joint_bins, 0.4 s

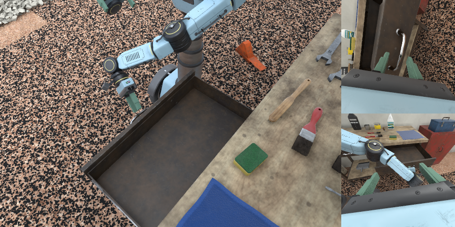R joints 41 25 -12 128 -96 86 -24, 391 -73 1123, 24 89 -40, 96 -15 24, 110. L joints 71 -9 -106 36 -139 102 47, 569 146 820, 24 82 -52, 3 -54 -84, 48. Torso joints 257. Camera 911 667 1659, -41 -39 -83, -66 75 -2

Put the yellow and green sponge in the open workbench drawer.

127 128 128 128 128 128 128 255 166 185 139 216 143 128 191 170 129
